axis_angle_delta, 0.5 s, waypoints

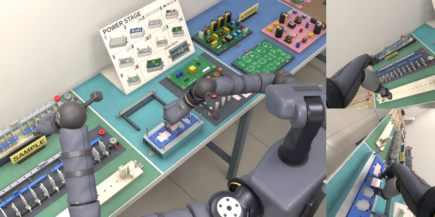R 540 -20 70, 38 -7 -92, 7 100 -5, 14, tips 15 26 124, 15 67 125, 7 43 68, -10 41 61, -22 40 55. L 539 420 353, 0 0 -100, -99 -17 0, 96, tips 15 12 123, 21 -106 124, 4 -106 125, -13 -107 122, -28 -104 102. Base. Camera -208 688 1333, 49 -44 -75, -65 -76 1

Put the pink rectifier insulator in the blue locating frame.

right position: 0.0 0.2 -0.6; rotation: 0.08 1.00 0.04 11.9; gripper: 0.0; thumb: 0.0 0.3 0.0; index: 0.0 -0.4 -0.1; middle: 0.0 0.0 0.1; ring: 0.0 0.0 0.0; little: 0.0 0.0 0.0
left position: 0.0 0.0 0.0
base: 0.0 0.0 0.0
